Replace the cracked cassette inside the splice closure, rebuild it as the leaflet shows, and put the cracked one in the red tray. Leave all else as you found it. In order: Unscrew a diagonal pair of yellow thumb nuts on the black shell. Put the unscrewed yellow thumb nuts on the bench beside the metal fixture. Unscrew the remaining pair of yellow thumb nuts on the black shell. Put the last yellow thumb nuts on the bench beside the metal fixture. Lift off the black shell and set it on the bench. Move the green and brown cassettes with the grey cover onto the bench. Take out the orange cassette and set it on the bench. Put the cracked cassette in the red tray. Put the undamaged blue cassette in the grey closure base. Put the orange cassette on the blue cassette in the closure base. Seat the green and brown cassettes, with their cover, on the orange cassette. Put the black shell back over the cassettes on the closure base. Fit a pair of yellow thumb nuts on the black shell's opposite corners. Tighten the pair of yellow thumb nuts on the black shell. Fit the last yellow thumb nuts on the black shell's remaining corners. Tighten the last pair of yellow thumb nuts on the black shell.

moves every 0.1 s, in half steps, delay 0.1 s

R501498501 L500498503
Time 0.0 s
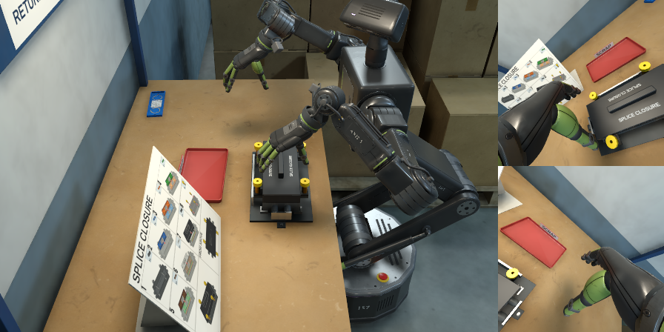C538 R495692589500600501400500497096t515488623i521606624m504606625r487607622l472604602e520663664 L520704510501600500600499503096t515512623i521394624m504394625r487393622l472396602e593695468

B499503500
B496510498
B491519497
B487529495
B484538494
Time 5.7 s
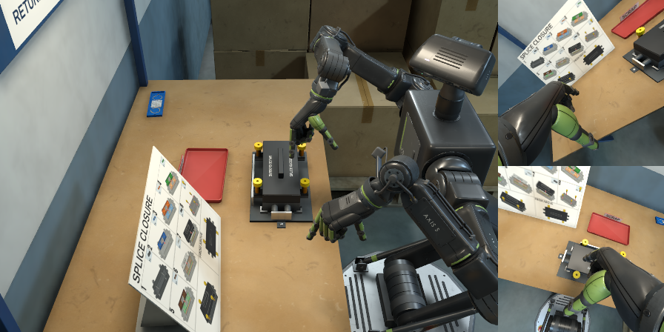C538 R540696509532585458412543521072t515488623i515606624m506544574r490540566l479539560e559662599 L545704442501600500600499495072t515512623i515395624m506456574r490460566l479461560e614695395

R542484466464538448500e504496510
R541476464465542441500e506494511
R535468464465546435500e504496513
R531460466467552428500e506498514
R524452467468556421500e506498514
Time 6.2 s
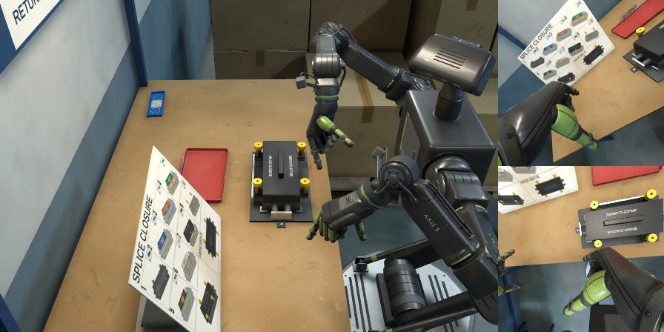C538 R551689497541543420459587526072t515488623i515606624m506544574r490540566l479539560e560660602 L545704442501600500600499495072t515512623i515395624m506456574r490460566l479461560e614695395

R514444472471558415500e506498514
R503436475474558410500e506498514
R490434479476560404500e507498515
R476432485478560397500e506498517
R463434492479560390500e506498517
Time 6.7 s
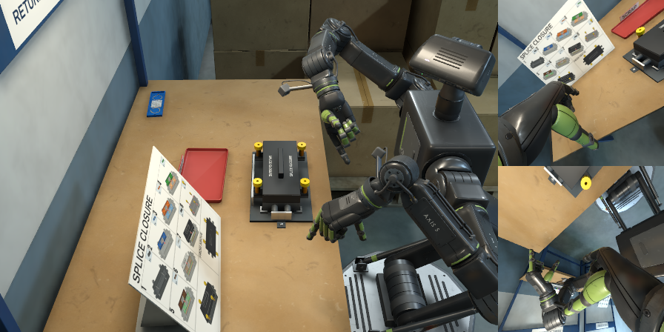C538 R551671488502498400548588500072t515488623i515606624m506544574r490540566l479539560e563659607 L545704442501600500600499495072t515512623i515395624m506456574r490460566l479461560e614695395

R450436499478558386500e509498517
R438442503478558383500e507498515
R424450506476558381500e506498511
R410462509475560386500e506496506
R400480511475562400500e504494499
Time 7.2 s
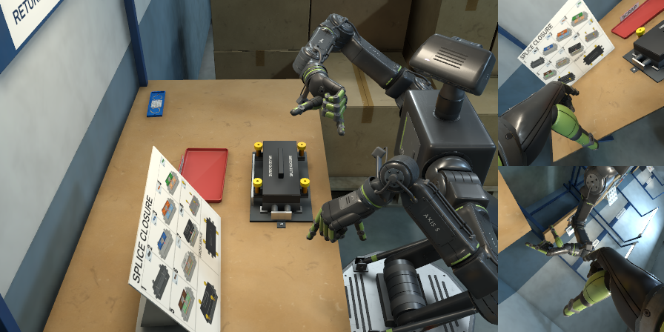C538 R531656489447508416584498446072t515488623i515606624m506544574r490540566l479539560e565658610 L545704442501600500600499495072t515512623i515395624m506456574r490460566l479461560e614696395

R397494517475564414500e503492494
R397510528475564422500
R400522542477566424500
R406534553477566427500
R420542562478566431500
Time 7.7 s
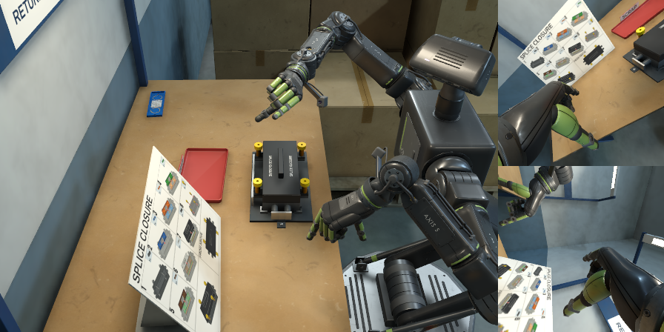C538 R502660498426546450513437423072t515488623i515606624m506544574r490540566l479539560e566655609 L545704442501600500600499495072t515512623i515395624m506456574r490460566l479461560e614695395

R431552567478564434500
R446558573480564438500
R458562577482566441500e504490490
R474562578485564446500e508484489
R489558576487562451500e508486489
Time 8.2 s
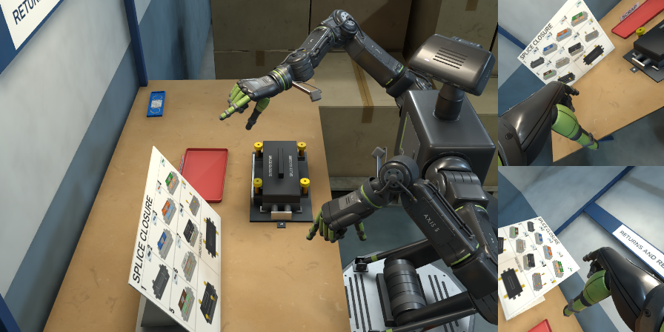C538 R487677518444580478433441455072t515488623i515606624m506544574r490540566l479539560e567653607 L545704442501600500600499495072t515512623i515395624m506456574r490460566l479461560e614695395

R499558575488560455500e506488489
R508554575491558458500e504490490
R516548569494554463500e504490490
R522542563497550466500
R527536558500548469500 L501498501
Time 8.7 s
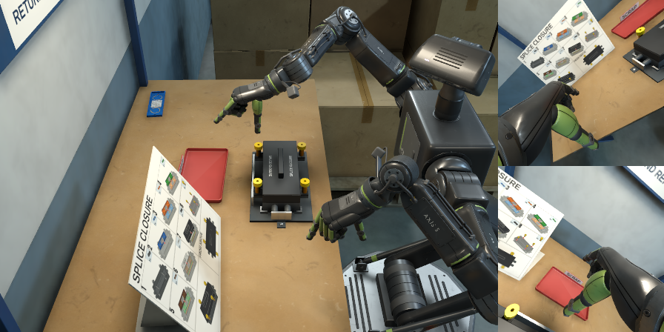C538 R490693538472596492404472506072t515488623i515606624m506544574r490540566l479539560e569651606 L545704442501600500600499495072t515512623i515395624m506456574r490460566l479461560e614695395

R530530552501544473500
R530526546503538477500
R530520541503532480500
R527514535503528483500
R523510528503524486500
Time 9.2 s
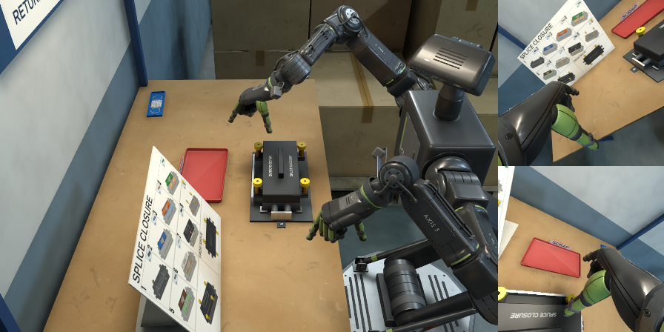C538 R499701551492600498409494541072t515488623i515606624m506544574r490540566l479539560e569650605 L545704442501600500600499495072t515512623i515395624m506456574r490460566l479461560e614696395

R520508522503518489500e504492493
R516506515501514493500
R511502511501510496500
hold
R501500504
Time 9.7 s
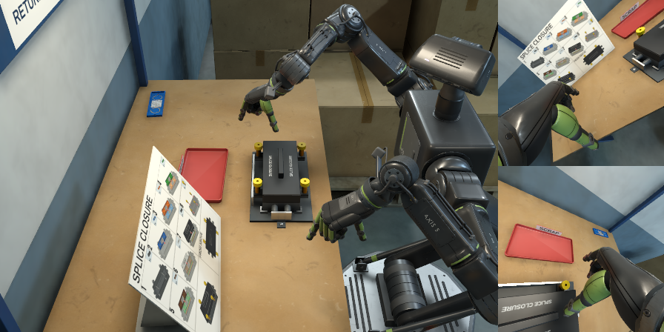C538 R503702555500600500416500554072t515488623i515606624m506544574r490540566l479539560e570649604 L545704442501600500600499495072t515512623i515395624m506456574r490460566l479461560e614696395

hold
hold
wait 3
R503496503
hold
hold
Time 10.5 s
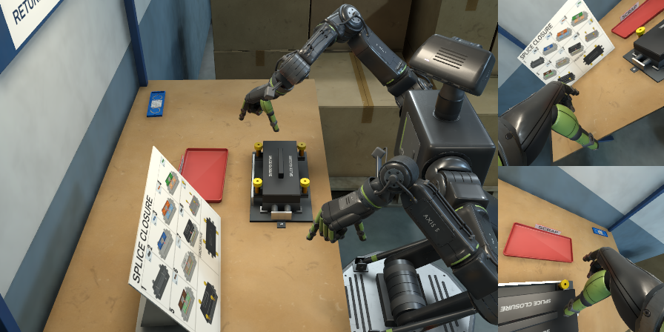C538 R504702555500600500416500554072t515488623i515606624m506544574r490540566l479539560e570649605 L545704442501600500600499495072t515512623i515395624m506456574r490460566l479461560e614696395

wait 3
L501502501501504499500
L501504501503506497500
L500506503504508496500
L501508504507512496500
L501512507507514496500
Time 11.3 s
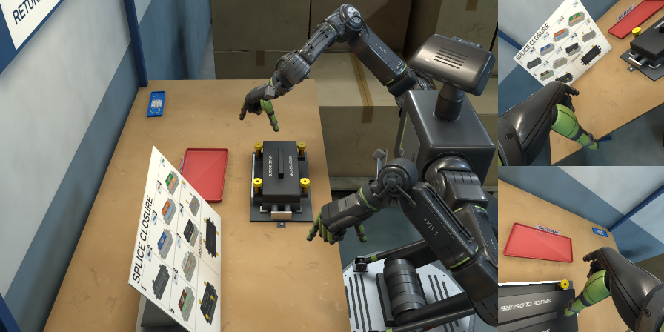C538 R504702555500600500416500554072t515488623i515606624m506544574r490540566l479539560e570649605 L545706442503600502599497490072t515512623i515394624m506456574r490460566l479461560e614698395

Re500500500 L500514508508518494500e492528500
L497514511511522494500e484530502
L496512516511526497500e480536503
L496516521511528497500e479534504
L493514527513532496500e476530504
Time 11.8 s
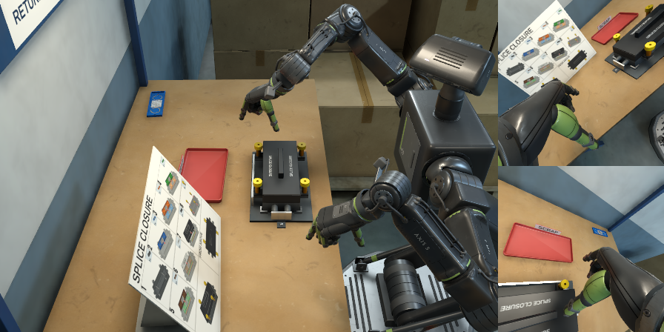C538 R504702555500600500416500554072t515488623i515606624m506544574r490540566l479539560e570649605 L544710445509599510595495470072t515512623i515394624m506456574r490460566l479461560e610706395

L492510534513536498500e468530507
L488508541513540501500e459532510
L488506547514544503500e452528515
L486502551513546504500e452520515
L486498557511546506500e451510516
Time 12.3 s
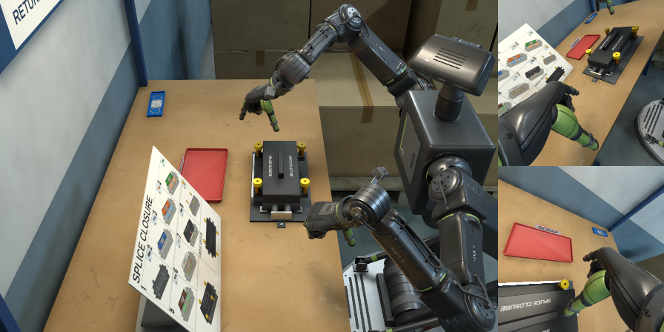C538 R504702555500600500416500554072t515488623i515606624m506544574r490540566l479539560e570649605 L542713456515597518577500436072t515512623i515394624m506456574r490460566l479461560e599713398

L488494561510548507500e445504519
L489490562509550508500e444494520
L491488564507548510500e445490522
L492484565506548511500e446484523
R503498503 L494484564506548511500e448474525
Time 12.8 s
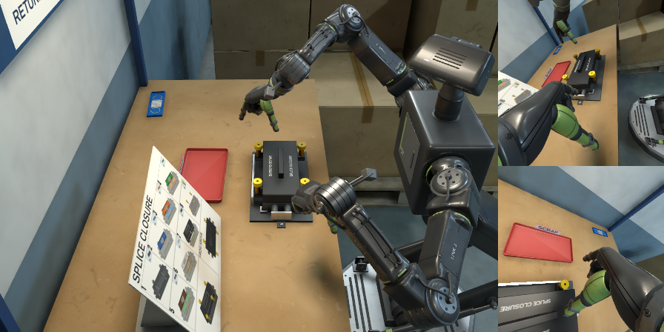C538 R503702555500600500416500554072t515488623i515606624m506544574r490540566l479539560e570649605 L538711472517597518540510409072t515512623i515394624m506456574r490460566l479461560e583711405

L495482562503546511500e449464526
L498480559500542511500e454462527
Re499498499 L499480555499540513500e458454529
Re500506500 L499482552496536513500e463450526
L500484545494532511500e466452529
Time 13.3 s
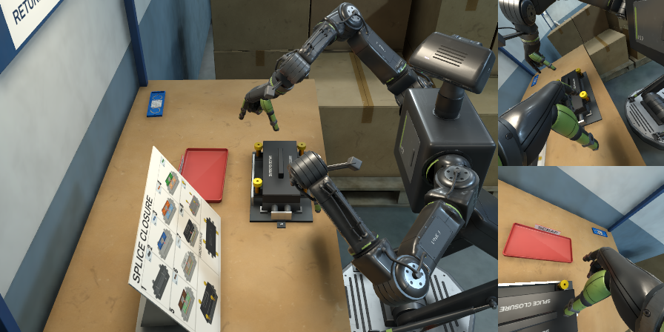C538 R503703555500600500416500554072t515488623i515606624m506544574r490540566l479539560e570649605 L537707488513598512498513401072t515512623i515394624m506456574r490460566l479461560e570700413

L500482540496530510500e475448526
L500486534496526510500e482446524
L499486530494522511500e486452523
L499484524493518510500e487456521
L499488521494516509500e492458520
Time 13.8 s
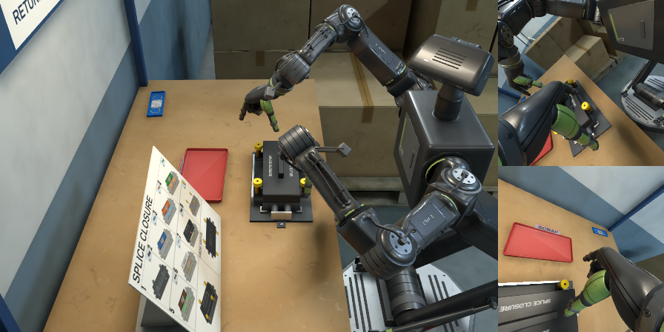C538 R504702555500600500416500554072t515488623i515606624m506544574r490540566l479539560e570649605 L536703497506600505472506404072t515512623i515394624m506456574r490460566l479461560e565686420

L500490517496514507500e496464516
L500492511496510504500e499470513
L500492508496506504500e499478510
L500494506497504503500e499486507
L501496504499504501500e500488506
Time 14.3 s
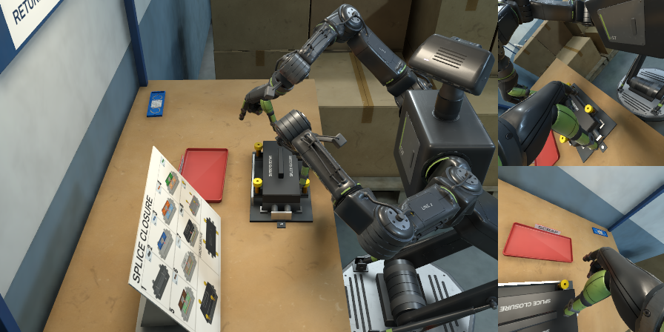C538 R504702555500600500416500554072t515488623i515606624m506544574r490540566l479539560e570649605 L535702500501600500463501407072t515512623i515394624m506456574r490460566l479461560e564679423

R501498501 L501496504499502501500
hold
L501498501
hold
hold
hold
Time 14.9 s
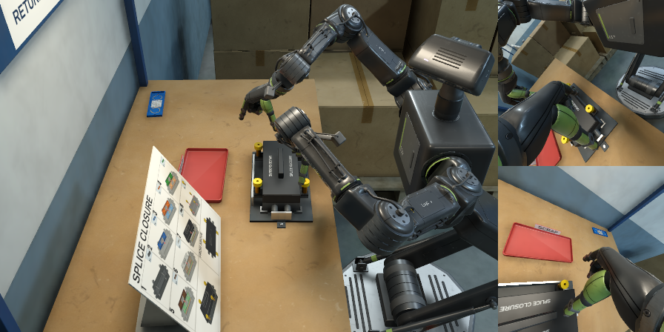C538 R503702555500600500416500554072t515488623i515606624m506544574r490540566l479539560e570649605 L535701500500600500462500408072t515512623i515394624m506456574r490460566l479461560e564678423

L504496501
L506496503
hold
hold
R501502501500514500500t500503501i500497501 L502502510500514500500t500497501i500503501
R503506503500532500500t500512501i500489501 L500510520500530500500t500488501i500511501
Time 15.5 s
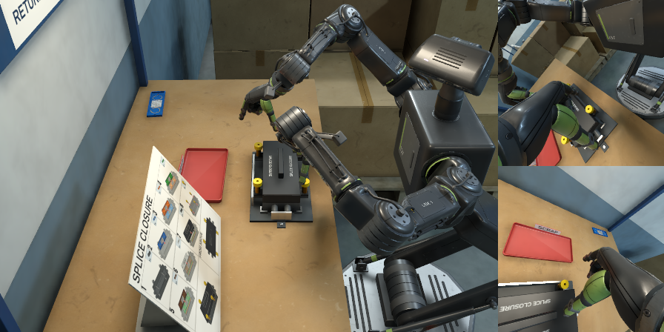C538 R504703555500600500418500557071t515488623i515605624m506544574r490540566l479539560e569649604 L536701501500600500458500409071t515512623i515395624m506456574r490460566l479461560e563678424

R500512503499550499500i500489501 L500520531500550500500i500511501
R500516503499566499500t500513500i500487500e481502437 L500526540500566500500t500487500i500513500
R503518503501578499500t500511500i500487500e478508425 L502534544500572500500t500489500i500513500
R503520503501582499500t500513500i500487500e474522427 L503538540500568500500t500487500i500513500
R503524503500580500500t500514500i500487500 L503538525500552500500t500486500i500513500
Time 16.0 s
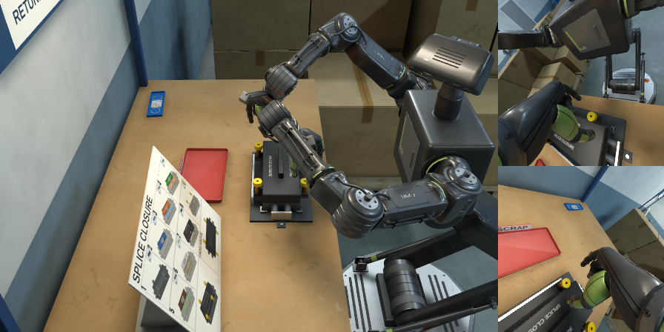C538 R503708556501600500467500595041t515508624i515583625m506544574r490540566l479539560e564652588 L535710510501600500415501447041t515492624i516417625m506456574r490460566l479461560e551682442

R503526503500572500500t500512500i500489500 L502534513499532501500t500488500i500511500
R501528501500552500500t500509500i500495500 L501518504499514501500t500491500i500505500
R503528500500534500500t500502500i500496500 L504504501t500498500i500504500
R504516501501518501500t500502500 L504498501500500500500t500498500
Rt500502499i500495499l500500499 Lt500498499i500505499
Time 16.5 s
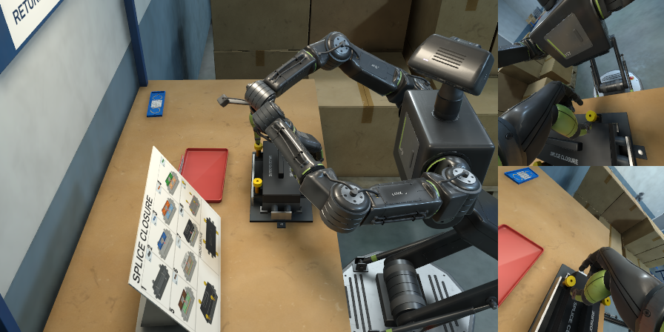C538 R504715556500600500511500599024t515520624i516573625m506544574r490540566l479539560e558660580 L535715512501600500408501461024t515480624i516427625m506456574r490460566l479461560e549685446

R501498501500500500500t501514497i501485497m500500498r500500497l500500498 Lt501486497i501515497m500500498r500500497l500500498
Rt500505499i500495499m500500499r500500499l500500499 Lt500495499i500505499m500500499r500500499l500500499
Rt499497501i499505501m500500501r500500501l500500501 Lt499503501i499495501m500500501r500500501
Rt499493502 Lt499507502
Rr500500501 Lr500500501
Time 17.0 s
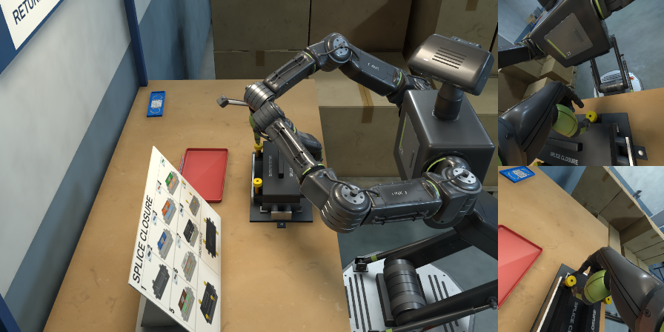C538 R503715556500600500512500599019t515523624i515571625m506543574r490540566l479539560e558660579 L535715512501600500408501460019t515477624i515429625m506456574r490460566l479461559e549685446

hold
hold
R501510504 L501510501
R501520504 L500522503499500501500e500506497
R501526504 L499526501e500506497
R501524504 L500522500
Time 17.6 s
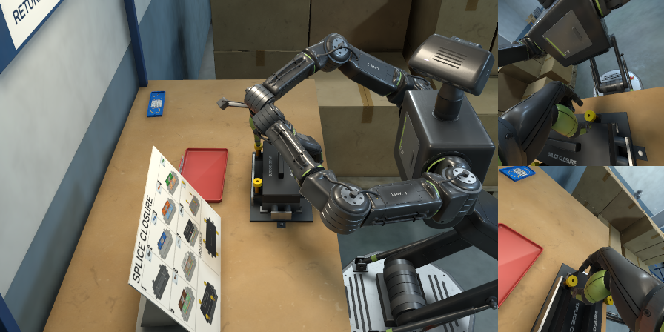C538 R503717556500600500511500599022t515521625i515572625m506544574r490540566l479539560e558661580 L535717512500600500408500460022t515479625i515428625m506456574r490460566l479461559e549685445

R503522503 L501522501
R501518501 L503518503
R501510501 L503510500
L503502500
hold
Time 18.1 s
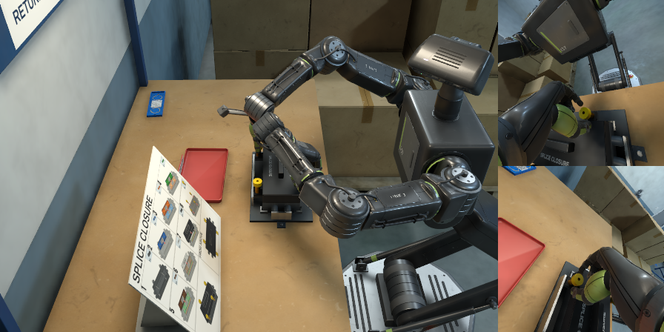C538 R503723557500600500511500599022t515521625i515572625m506544574r490540566l479539560e556663581 L535723512500600499408500460022t515479625i515428625m506456574r490460566l479461559e548688444

hold
Rt500508500i500495500 Lt500493500i500505500
R503498500501498501500t500513500i500489500 Lt500487500i500511500
Rt500507500i500488500 Li500512500
Rt500502499i500497500 L501498501500498500500t500495500i500505500
R503498503500498500500t501506498i501497498m500500499r500500499l500500499 Lt501496499i501503499
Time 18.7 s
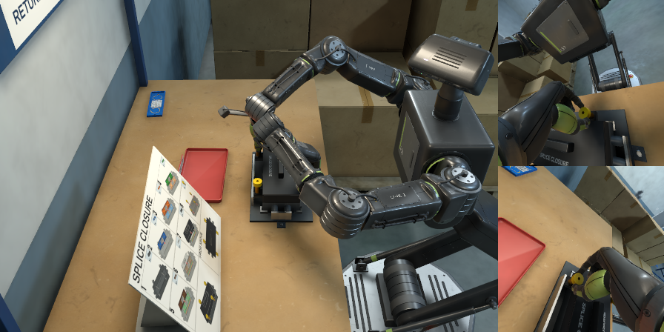C538 R503723556500600501511499599012t515528625i515566626m506544574r490540566l479539560e556662581 L535723512500600499408500460010t514471625i515435626m506456574r490460566l479461559e548688444

R503498503500494500500t501512496i502492496m500500497r500500497l500500497 L501498501500494500500t501490497i501508497m500500498r500500498l500500499
R501498501499490501500t501516495i502489496l501500497 L501498501500488500500t502485495i502513496m500500497r500500497l500500497
R500496503499478501500t501515496m500500497r500500497 L503498503499478501500t502484495i502515496m500500497r500500497
R501496504500444500500i502488497m500500497r500500497l501501498 L503498503500444503500m500500497r500500497e524494453
R501496504500410500500m500500497l501500498 L501498501501410501500i502515495m500500497r500500497l501499498
